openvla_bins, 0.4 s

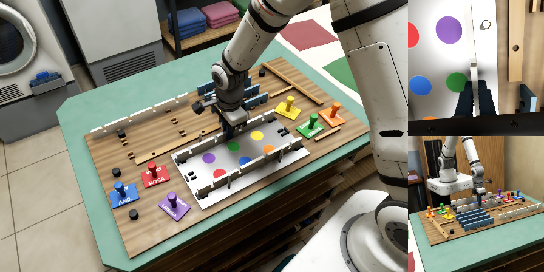R 70 -8 877, 4 63 77, -48 -67 57, 7. Base. Camera 719, -5 -64 -77

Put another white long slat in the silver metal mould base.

128 129 129 128 128 128 52 128 128 128
